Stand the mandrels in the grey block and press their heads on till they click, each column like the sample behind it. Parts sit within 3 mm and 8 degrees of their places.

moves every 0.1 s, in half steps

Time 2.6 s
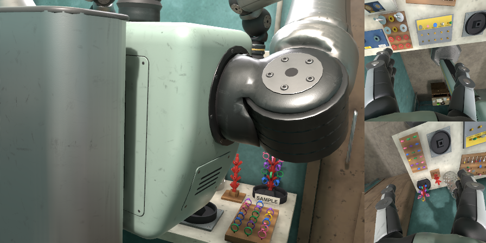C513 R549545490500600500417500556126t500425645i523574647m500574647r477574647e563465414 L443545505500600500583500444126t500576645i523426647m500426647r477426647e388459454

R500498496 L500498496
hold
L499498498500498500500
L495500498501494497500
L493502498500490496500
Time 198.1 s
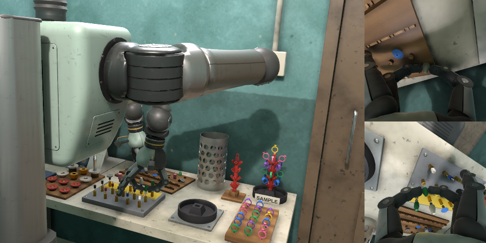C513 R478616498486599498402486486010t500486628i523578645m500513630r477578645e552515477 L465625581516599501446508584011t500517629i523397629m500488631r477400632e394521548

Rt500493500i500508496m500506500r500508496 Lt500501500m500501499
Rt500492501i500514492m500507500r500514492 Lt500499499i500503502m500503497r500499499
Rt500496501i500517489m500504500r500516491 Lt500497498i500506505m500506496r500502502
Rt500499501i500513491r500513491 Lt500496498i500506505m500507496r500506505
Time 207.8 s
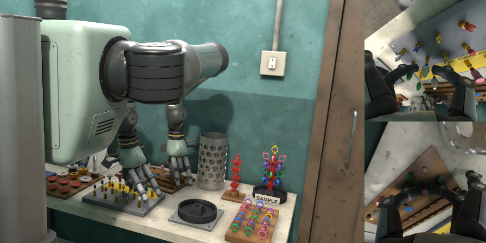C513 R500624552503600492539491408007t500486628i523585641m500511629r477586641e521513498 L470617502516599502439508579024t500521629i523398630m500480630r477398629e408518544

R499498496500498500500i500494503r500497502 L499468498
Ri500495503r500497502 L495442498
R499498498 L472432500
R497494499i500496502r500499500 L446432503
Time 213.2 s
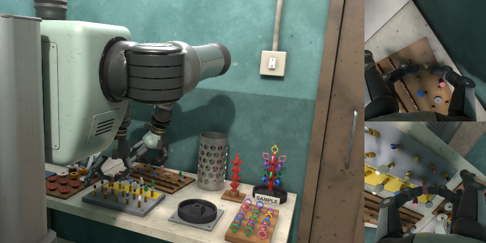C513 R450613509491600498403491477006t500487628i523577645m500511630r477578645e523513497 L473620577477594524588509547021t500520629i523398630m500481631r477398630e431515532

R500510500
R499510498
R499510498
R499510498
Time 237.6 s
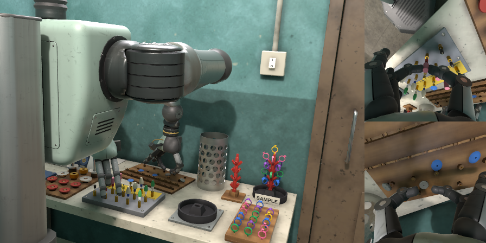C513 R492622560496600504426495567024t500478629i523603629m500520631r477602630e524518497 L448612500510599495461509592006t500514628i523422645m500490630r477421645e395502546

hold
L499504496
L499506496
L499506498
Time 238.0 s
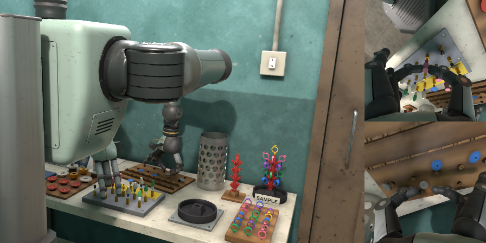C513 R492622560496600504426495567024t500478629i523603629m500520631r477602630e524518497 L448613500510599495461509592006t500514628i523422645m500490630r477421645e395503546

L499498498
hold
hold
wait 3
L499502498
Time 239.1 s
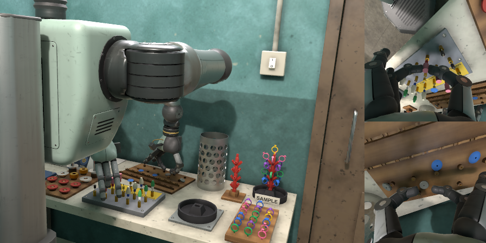C513 R492622560496600504426495567024t500478629i523603629m500520631r477602630e524518497 L448614500510599495461509592006t500513628i523422645m500490629r477421645e395504546

hold
L499508498
hold
L499508498
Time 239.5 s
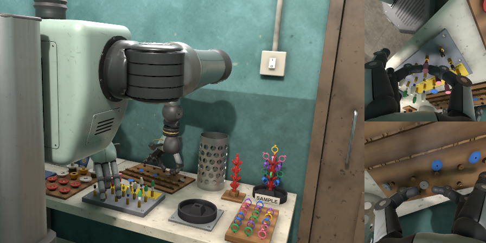C513 R492622560496600504426495567024t500478629i523603629m500520631r477602630e524518497 L447614500510599495461509592006t500513628i523422645m500490629r477421645e395504547

hold
hold
hold
Lt500488494i500501501m500520489r500501500
hold
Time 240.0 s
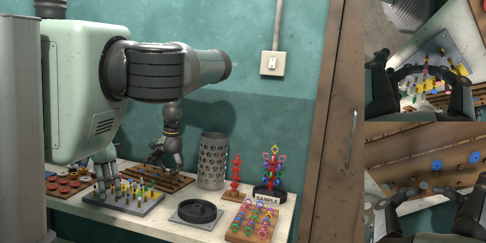C513 R492622560496600504426495567024t500478629i523603629m500520631r477602630e524518497 L447615500510599495461509592005t500513627i523422645m500490629r477422645e395504547

hold
hold
R501504497 Lt500489495m500518490
R500512496 Lt500491496m500516492
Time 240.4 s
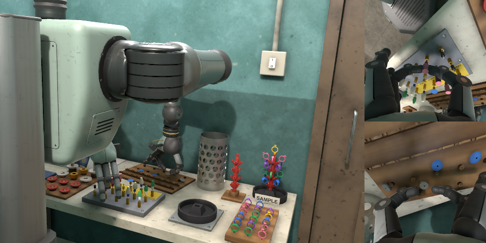C513 R492623560496600504426495567024t500478629i523603629m500520631r477602630e524518497 L447615500510599495461509592005t500513627i523423645m500490629r477423645e395504547

R500516496 Lt500493497m500514494
R499514498 Lt500494498m500512495
R500508500 Lm500511496
Lt500495498m500510496
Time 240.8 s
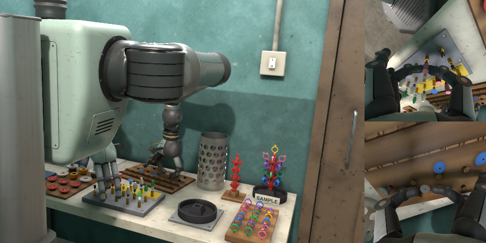C513 R493626560497600503426495567024t500478629i523603629m500520631r477602630e523520497 L447615500510599495461509592006t500513627i523423645m500490629r477423645e395504547

R499502498 Lt500495499m500509497
Rt500502500m500498500 Lt500496499m500507498
Rt500505501m500495500 Lt500499500m500503500
Rm500495500 Lt500501500m500501500
Rm500495500 Lm500500499
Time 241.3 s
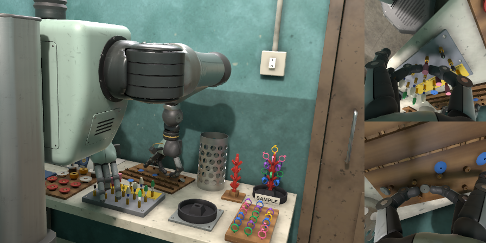C513 R493626560497600503426495567017t500481629i523603629m500516631r477602630e523520497 L447615500510599495461509592008t500515628i523423645m500489630r477423645e395505547

Rt500504500m500495500 Lt500501500m500500499
R496502500501500502500m500499500 Lm500499499
Rt500500499i500499501m500497498 Lt500503500m500497500
R497502499t500502498i500497503m500495497r500498501 Lt500506501i500492496m500494500r500492496
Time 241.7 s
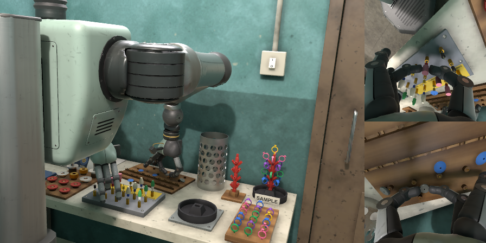C513 R493626560496600503426495567015t500482629i523602629m500514631r477602630e524520497 L447615500510599495461509592012t500516628i523423645m500487629r477422645e395505547

Ri500495504r500496503 Lt500506501i500486492m500493501r500486492
Rt500503499i500495504m500495498r500496504 Lt500503501i500486492m500496501r500486492
Ri500496504r500498502 Li500487491r500487492
Ri500494504 Li500489492r500490493
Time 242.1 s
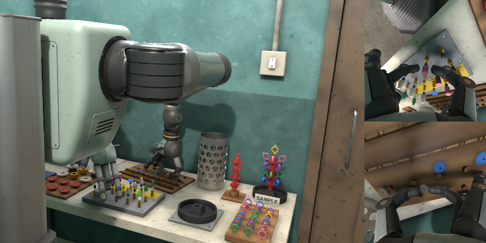C513 R493626560496600504426495567014t500481628i523598634m500513630r477596635e524520497 L447615500510599495461509592021t500520628i523407636m500482630r477406636e395505547

Rr500499500 Li500491493r500492494
Ri500498501r500499501 Li500493494r500493495
Li500496497r500495496
hold
Li500499499
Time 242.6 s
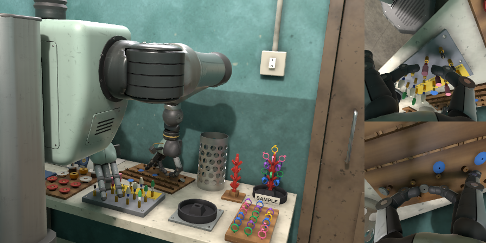C513 R492626560496600504426494567014t500481628i523592638m500513630r477595636e524520497 L447615500510599495461509592021t500520629i523398629m500482630r477398630e395505547

Li500499500
hold
R501486497 L499484498
R502460495499500498500 L499458498
R509426490 L503448507500496500500
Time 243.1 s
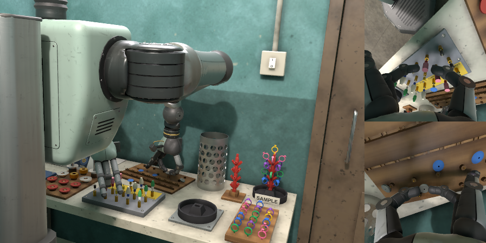C513 R493622560496600504426495567014t500482629i523591639m500513630r477595636e525518496 L447611500510599495461509592021t500520629i523397629m500482630r477398629e394502546

R516400481t500505498i500503498m500493497r500499501 L508458521500488500500
R521386471i500502499r500497502e535426474 L515472546499480503500
R520382462t500506497i500501499m500492496r500496503 L523484577499474503500
R516384453i500499501m500491496e535426463 L529494600499472503500e475496501
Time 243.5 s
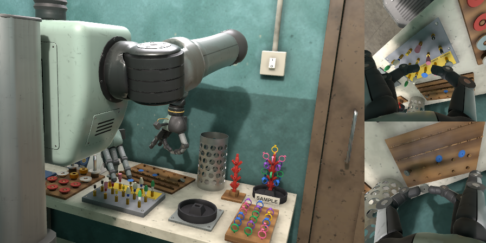C513 R497598554497600504426495567014t500482629i523591638m500513631r477592638e534502490 L451605510510599495448509585021t500520629i523397629m500482630r477398629e388497546

R513390444i500498501r500496502e530418456 L531502610499472503500e488502502
R506396431i500496502r500498502e525408448 L533508614499470503500e497510503
R499406419e525418441 L532514612499470503500e508518503
R487418411498494501500i500495503r500495503e526436443 L533520609498472501500e520524501
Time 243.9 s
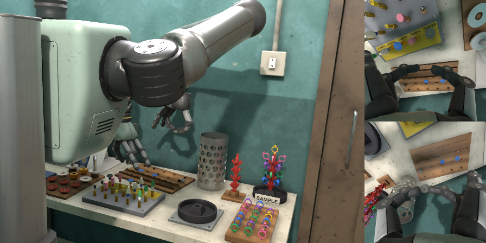C513 R498576540497600504426495567014t500482629i523587641m500513631r477589640e541484477 L458606536508600495431509571021t500520629i523397629m500482630r477398629e387499547

R478436408498484501500i500494503r500495503e516440447 L533524609498472501500e528526500
R465458407498472501500e509452456 L530530608501470502500
R449482410496460501500e503474473 L529534598501472502500
R433508419498452501500i500496502r500498501e493490498 L523538577500476500500
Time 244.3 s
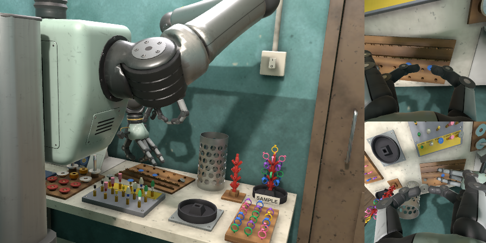C513 R491566520496600503414495550014t500482629i523582643m500513631r477585642e544473467 L465613559508600495417509555021t500520629i523397629m500482630r477398629e395505547

R417532429498448501500e478502526 L515538550500480500500
R409552447498450501500e465524554 L505534524500486500500
R405568463498452501500e450538572 L500532506
R405576480498460501500i500498500r500498501e436544580 L498522501
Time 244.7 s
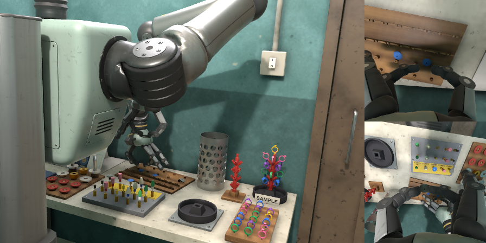C513 R472577508495600501401495514014t500482629i523579645m500513631r477583643e537477477 L467621567508600495411509545021t500520629i523397629m500482630r477398629e400512546

R407580492500468500500 L499508498
R409584502501474502500
R412586510501478502500
R418582516500482500500
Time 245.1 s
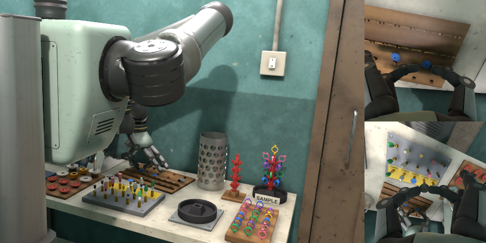C513 R452596509495600499400495493014t500482629i523577645m500513631r477582644e519489493 L467622567508600495411509545021t500520629i523397629m500482630r477398629e400513546

R431572520502488499500e424550542 L499498498
R451558517503492501500e446542527
R477542507e475530514
R496524500
